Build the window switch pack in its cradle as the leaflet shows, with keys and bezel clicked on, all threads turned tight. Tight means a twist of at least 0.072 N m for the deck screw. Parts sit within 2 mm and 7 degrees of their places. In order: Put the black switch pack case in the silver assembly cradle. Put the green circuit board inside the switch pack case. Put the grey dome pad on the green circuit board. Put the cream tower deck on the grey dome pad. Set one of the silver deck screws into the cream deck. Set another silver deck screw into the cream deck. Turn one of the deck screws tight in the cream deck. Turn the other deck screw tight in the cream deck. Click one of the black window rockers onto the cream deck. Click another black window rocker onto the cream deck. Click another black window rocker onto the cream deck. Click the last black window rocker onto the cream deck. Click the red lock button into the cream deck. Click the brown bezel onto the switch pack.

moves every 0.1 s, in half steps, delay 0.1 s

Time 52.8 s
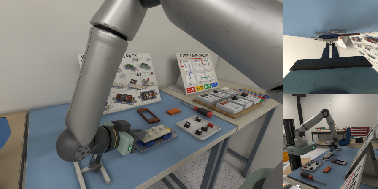C521 R507576355566534568428500570008e503474328

R500506500
R500508500
hold
hold
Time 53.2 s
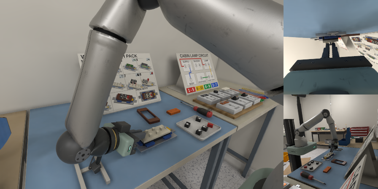C521 R507576355566533568428500570008e502474327

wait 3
R500504502
R500502502
R498502502
R498500498
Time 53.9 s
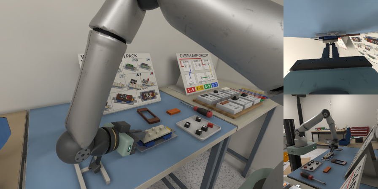C521 R506576355566533568428500570008e502474328

hold
R501500496
hold
R500500498
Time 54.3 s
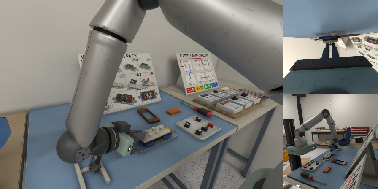C521 R507576355566534568428500570008e503474328

R502500498500500500500
R502500500
hold
R502500502
R500500502
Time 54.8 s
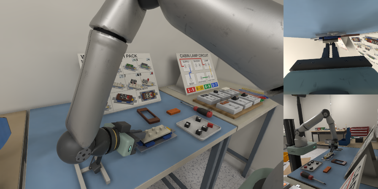C521 R507576355565534568428500569008e503474328

R498500502
R498502500
R500506498
hold
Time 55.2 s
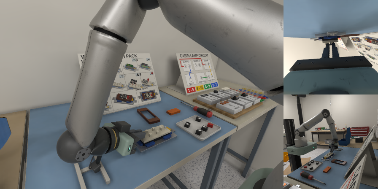C521 R506577355566534568428500570008e502474328

R500502498
hold
hold
hold
hold
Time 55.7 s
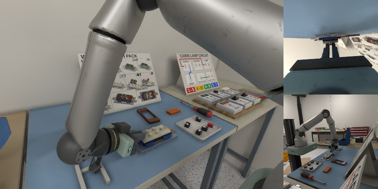C521 R507577355566533568428500570008e502474328

hold
R500502500500500500508
hold
hold
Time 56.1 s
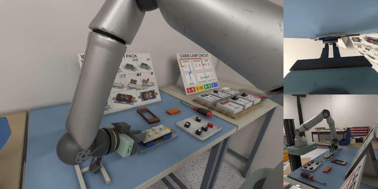C521 R507577355566533568428500569016e502475327

hold
R500500500
R500484500
R500468500498498502500
R500468498493494507500
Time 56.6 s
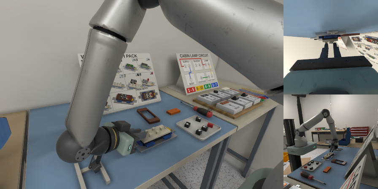C521 R506573355564535568427500569016e504471327

R500480500486486511497
R500490502473472521500
R498496500457458530500
R498500498438446533500
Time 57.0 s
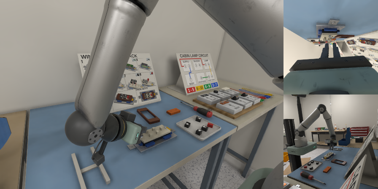C521 R506571355538562568412501548013e518456326

R498502498429440531500
R500500498435446522500
R499498496445456511500e606458499
R496500497449460508500
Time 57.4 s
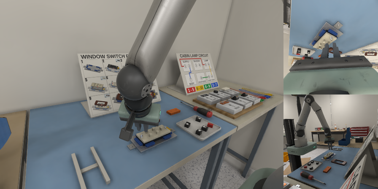C521 R506571354506591540401502511013e546440324

R498502502452462505500
R497504504453464501500
R498508502453466499500
R500514500464474499500
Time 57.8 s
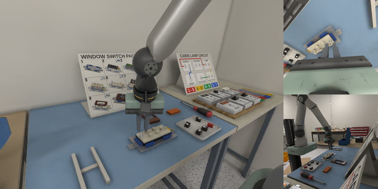C521 R506571354499599511401501486013e561443335

R498518500476482497500
R496516499488490498500
R500510500496496499500
hold
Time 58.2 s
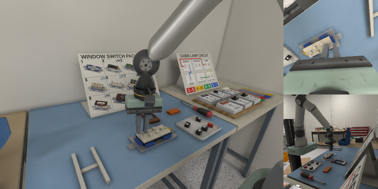C521 R506575354500600500403500477013e565448343

hold
hold
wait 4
R500504498
R500508498
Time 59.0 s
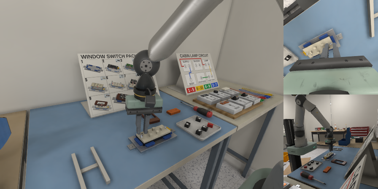C521 R506575354500600500403500478013e565448343

R500512500
R500516500
R500514500
R500508500
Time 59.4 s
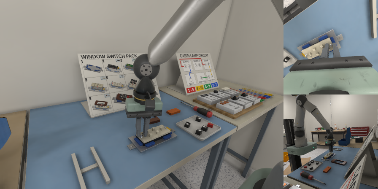C521 R506578354500600500403500478013e563450345

R500504500
R500502500500500500487
hold
hold
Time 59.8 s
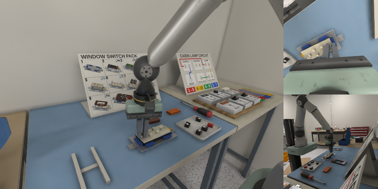C521 R506578354500600500403500478008e563450345

hold
R500500500500508500500
R500500500500548500500
R500500500500588500500
R500500500500606500500
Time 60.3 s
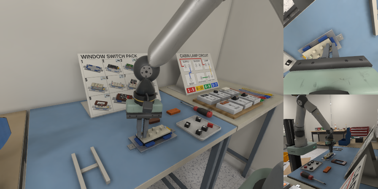C521 R506578354500600500400500503008e560448342

R500500500500610500500e471486474
R500500500500610498500
R500500500500610500500
R500500498500610500500
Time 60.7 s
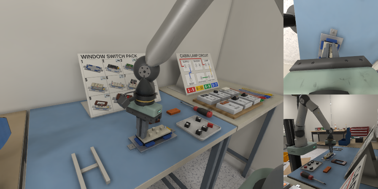C521 R506578354500600500435500576008e553445336

R500500498498610500500
R500500498498610500500
R502500498498610500500
R502500498498610498500
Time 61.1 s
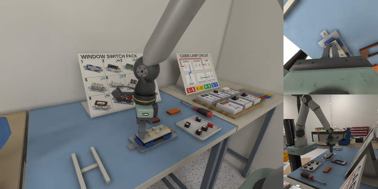C521 R506578354499600500524500597008e547443330

R503500496498610498500
R501500496500610500500
R501502496500610500500
R501502496498610500500
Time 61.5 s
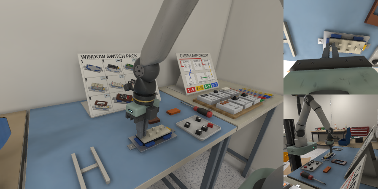C521 R506578354499600501583500555008e541442324

R501502496498610500500
R501502496498610500500
R501502496498608500500
R499502496498608500500
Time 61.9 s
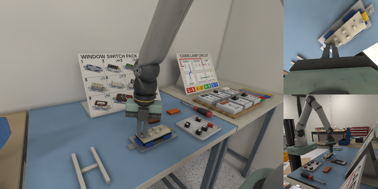C521 R506578354500600500594500465008e535442319

R499502496500610500500e478502479
R499502496500610500500
R499502496498610500500
R499502496498610500500
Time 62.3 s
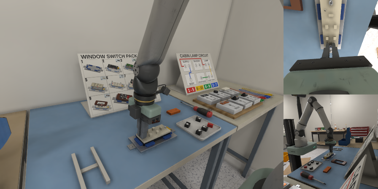C521 R506579354500600501545500411008e530442314

R498502498500602500500
R498502498500562500500
R496502497500520500510
R498502498500502500506
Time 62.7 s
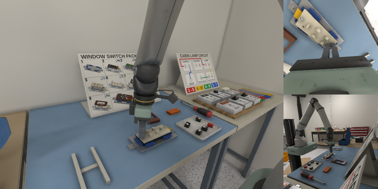C521 R506579354500600500487500401018e526443310

hold
R500500500
hold
hold
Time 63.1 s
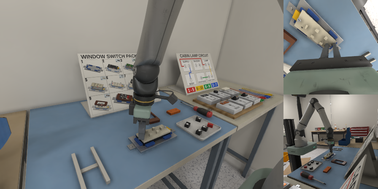C521 R506579354500600500488500401014e526443310

hold
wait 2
R500498500498454500500
R500496500498406500500
R500496502500390500500
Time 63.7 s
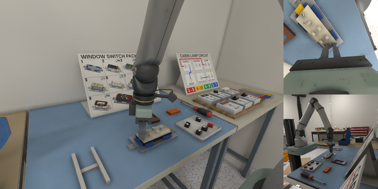C521 R506578354500600500523500403014e528442313

R500498500500390500500
R500500500500390500500
R500500500500392502500
R500500500500390500500
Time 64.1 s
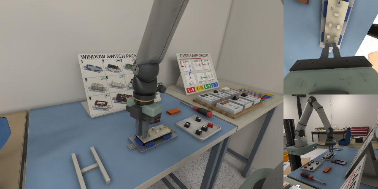C521 R506578354500600500592500461014e534441317

R500500500500390500500
R500500500498390500500
R502500500498390500500
R500500500500390500500
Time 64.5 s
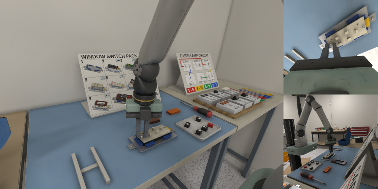C521 R506578354500600500590500544014e540441323

R500500500500390500500e531502529
R500500500500390500500
R500500500500392500500
R500500498500390500500
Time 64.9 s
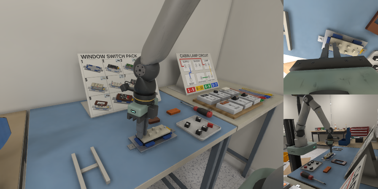C521 R506578354500600500538500593014e546442328

R500500500500390500500
R500500500500390500500
R500500500500390500500
R500500500500390500500
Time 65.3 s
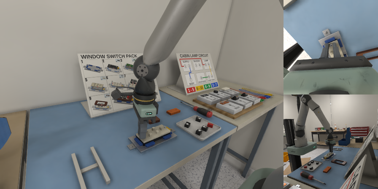C521 R506578354500600500446500584014e552444334

R500500500500392500500
R500500500500392500500
R500502500498390500500
R500504502500390500500
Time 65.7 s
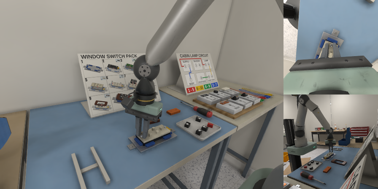C521 R506578354500600500401500516014e559447341

R500506500500398500500
R500504498500436500500
R500502500500478500486
hold
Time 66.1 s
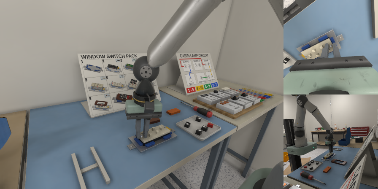C521 R506579354500600500403500477008e562450345

hold
hold
R500500500500510500500
R500500500500548500500e491494492
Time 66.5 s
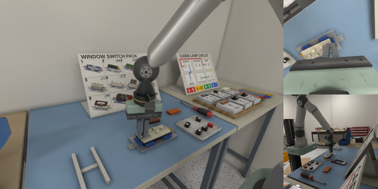C521 R506579354500600500402500480008e562450345

R500500500500588500500
R500500500500606500500
R500500500500610500500
R500500500500610500500
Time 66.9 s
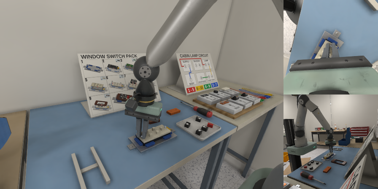C521 R506579354500600500421500561008e556446339

R500500500500610500500
R500500500500610500500
R500500498500610500500
R500502498498610500500
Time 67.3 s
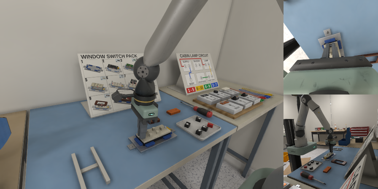C521 R506579354499600501482499598008e550443333

R502502498498610500500
R502502498498610498500
R503502496500610498500
R501502496500610500500
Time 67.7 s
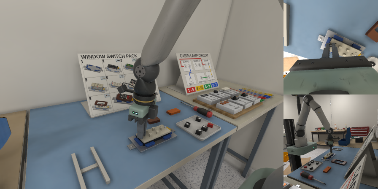C521 R506579354500600501569499572008e543442327

R501502496498610500500
R501502496498610500500
R501502496498610500500
R501502494498610500500
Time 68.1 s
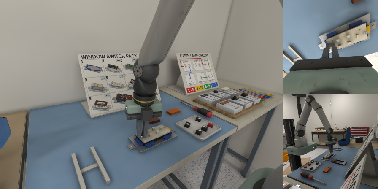C521 R506579354500600501600500495008e537442321

R501502496498608500500
R499502496498608500500
R499502496500610500500e480502480
R499502496500610500500
